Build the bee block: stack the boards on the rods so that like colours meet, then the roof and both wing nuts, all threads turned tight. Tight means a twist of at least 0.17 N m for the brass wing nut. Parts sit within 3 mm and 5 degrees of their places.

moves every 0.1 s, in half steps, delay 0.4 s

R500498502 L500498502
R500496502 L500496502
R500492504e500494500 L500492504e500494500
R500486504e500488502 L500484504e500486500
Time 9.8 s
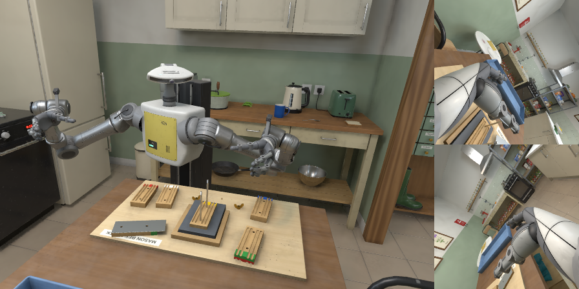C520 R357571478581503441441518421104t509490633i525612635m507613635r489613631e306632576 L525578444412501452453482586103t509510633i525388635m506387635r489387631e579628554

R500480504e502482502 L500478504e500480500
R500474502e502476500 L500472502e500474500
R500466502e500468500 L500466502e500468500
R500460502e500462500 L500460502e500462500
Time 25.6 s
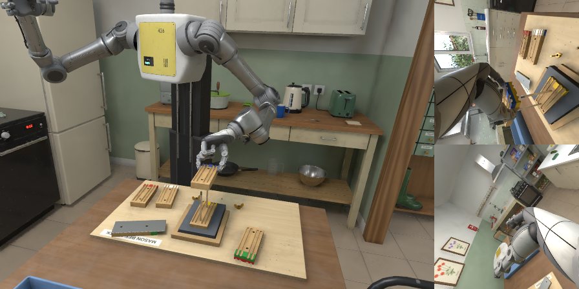C520 R357471478581503441441518421104t509490633i525612635m507613635r489613631e306532576 L497596453484565425598500479035t513486634i517418635m507452568r489453560e560554562

Lt503475496
Lt503475496
Lt503475496
Lt503475496
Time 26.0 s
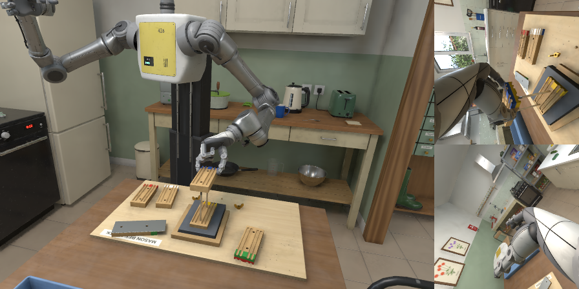C520 R357471478581503441441518421104t509490633i525612635m507613635r489613631e306532576 L497597453484564425598500479035t513486634i517418635m507452568r489453560e560555562

Lt503475496
Lt503475496
Lt503475496
Lt503475496
L500500502500500502500t503475496
L500504502t503475496
L502508502500500502500t503475496
L502510502t503475496
L500512502t503475496
L500512502t503475496
L500508502t503475496
L502504502t503475496
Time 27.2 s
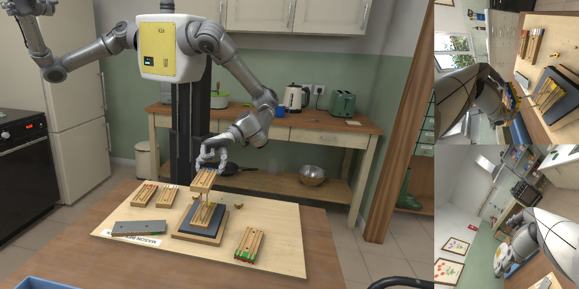C520 R357471478581503441441518421104t509490633i525612635m507613635r489613631e306532576 L497598453483564425598501479035t513486634i517418635m507452568r489453560e559556562

Lt503475496
Lt503475496
L500498502t503475496
Lt503475496
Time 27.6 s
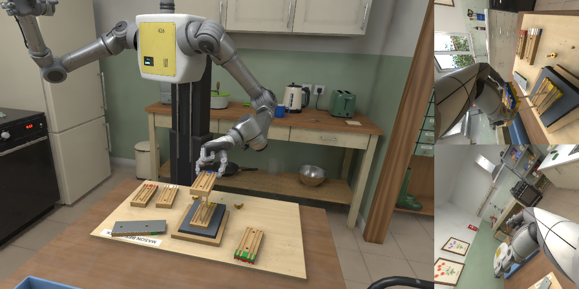C520 R357471478581503441441518421104t509490633i525612635m507613635r489613631e306532576 L497601453483564425598501479035t513486634i517418635m507452568r489453560e557557562

L500506502t503475496
L500518502t503475496
L500534502t503475496
L502552502t503475496
L500562502t503475496
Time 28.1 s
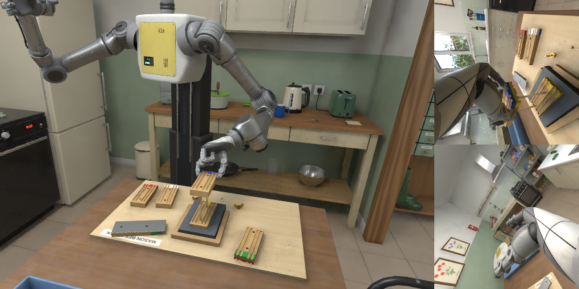C520 R357471478581503441441518421104t509490633i525612635m507613635r489613631e306532576 L497601453483564425598501479035t513486634i517418635m507452568r489453560e557557562

L500566502t503475496
L502564502e462530499
L502558504
L500544504
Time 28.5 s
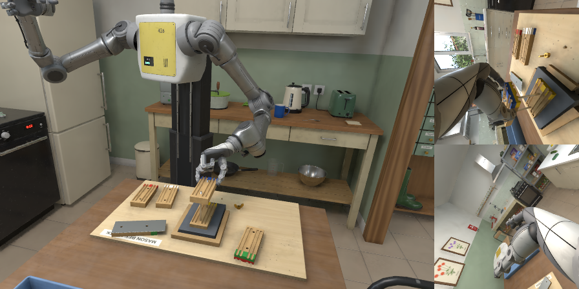C520 R357471478581503441441518421104t509490633i525612635m507613635r489613631e306532576 L497611453483564425598501479035t513486634i517418635m507452568r489453560e552562563

L500526502
L500512502
hold
hold
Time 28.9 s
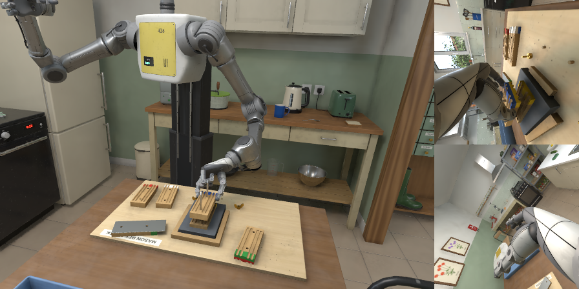C520 R357471478581503441441518421104t509490633i525612635m507613635r489613631e306532576 L497623453483564425598501479035t513486634i517418635m507452568r489453560e546566563

L502498502
hold
Lt502487499i501513498
Lt500501500i500501500
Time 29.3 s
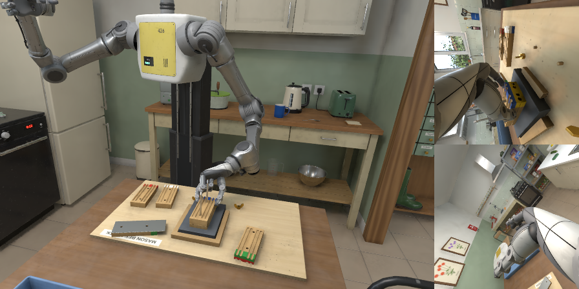C520 R357471478581503441441518421104t509490633i525612635m507613635r489613631e306532576 L497627453483564425598501479035t513486634i517418635m507452568r489453560e544568562

Li500499500
hold
Lt500499500i500499500
Lt500501500i500499500
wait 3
L500488502t500503500i500495500m500501503r500501502
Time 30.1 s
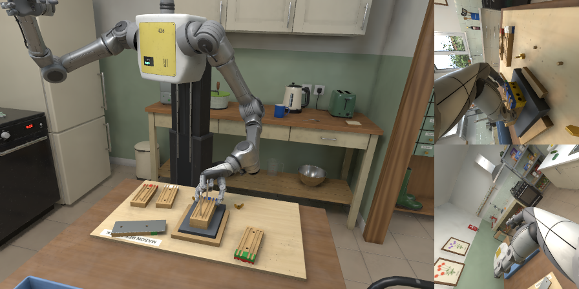C520 R357471478581503441441518421104t509490633i525612635m507613635r489613631e306532576 L497627453483564425598501479039t512489634i517415636m507452568r489453560e544568562

L495478506502498500500t500502500m500501506r500502506
L487470515502496500500t500501500i499495500m500500506r500503507
L474468526500496500500t500499500m500500507r500502507
L456470540502496500500t500498500m500500506r500501505
L441476555502494500500m500501505
L428486566502492500500m500500503r500500502e471496554
